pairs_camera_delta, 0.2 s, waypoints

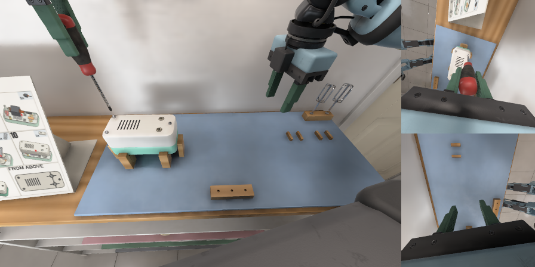R 185 -82 368, 0 67 74, 26 72 -65, 52. L -235 -166 289, 0 67 74, -9 -74 67, 31. Base. Head -15 48. Camera 428, 0 -67 -74

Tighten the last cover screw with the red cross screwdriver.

R: position x=+0 y=+0 z=+0 rotation rx=+0.0 ry=-0.1 rz=+0.1 | L: position x=+0 y=+1 z=+0 grip=-13
